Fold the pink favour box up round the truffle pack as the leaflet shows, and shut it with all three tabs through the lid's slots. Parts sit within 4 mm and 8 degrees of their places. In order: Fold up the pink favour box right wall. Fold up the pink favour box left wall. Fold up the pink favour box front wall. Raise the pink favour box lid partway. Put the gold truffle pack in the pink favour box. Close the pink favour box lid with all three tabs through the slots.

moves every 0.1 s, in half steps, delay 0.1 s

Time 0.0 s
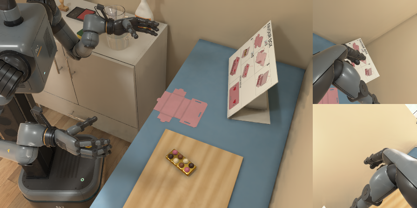C549 R458696393589504545545489411096t517487622i529606624m506607625r482607621e334743424 L491687506575499434434484426096t517513622i529394624m506393625r482393621e401753561

hold
R500496500 L500496500
R500486500e500486500 L500486500e500486500
R500472500e498468501 L500472500e498470501
R500458500e500460500 L498458501e500460500
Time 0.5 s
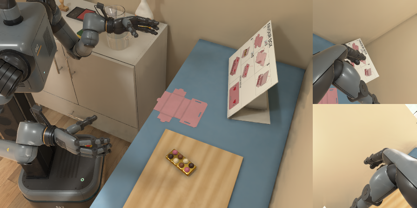C549 R458693393589504545545489411096t517487622i529606624m506607625r482607621e334740424 L491683506575499434434484426096t517513622i529394624m506393625r482393621e402750561

R500450500e504460495 L498450501e506456495
R500450500e504460495 L500450500e506458495
R500454500e500458497 L502454499e506458498
R500458500e499458498 L500458500e501458502
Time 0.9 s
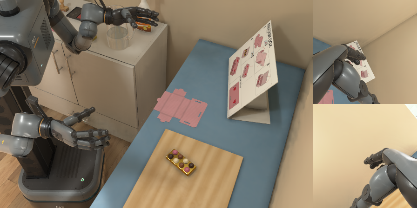C549 R458683393589505545545489411096t517487622i529606624m506607625r482607621e335733423 L491674506575499434434484426096t517513622i529394624m506393625r482393621e403743560

R498460501e498460501 L498462501e498460501
R500462503e500460503 L498462501e497462500
R500460500e500460500 L500460500e500460500
R500460500e500460500 L502460499e500460500
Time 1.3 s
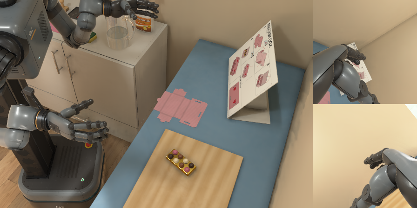C549 R457673393589505545545489411096t517487622i529606624m506607625r482607621e335722423 L491663506575499434434484426096t517513622i529394624m506393625r482393621e403731560

R500462500e501460502 L500462500e498460501
R500462500e500460503 L500462500e498462501
R500468500e496460505 L500468500e492462503
R500480500e496466508 L500480500e488470507
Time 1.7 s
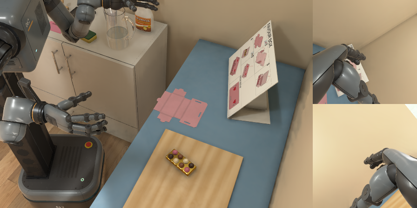C549 R457666393589504545545489411096t517487622i529606624m506607625r482607621e335715423 L491656506575499434434484426096t517513622i529394624m506393625r482393621e403725560

hold
hold
hold
hold
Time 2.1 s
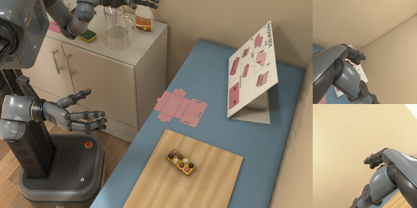C549 R457664393589504545545489411096t517487622i529606624m506607625r482607621e334711424 L491655506575499434434484426096t517513622i529394624m506393625r482393621e401721561

hold
B503500497
B513500487
R503500500 L503500500 B527499471
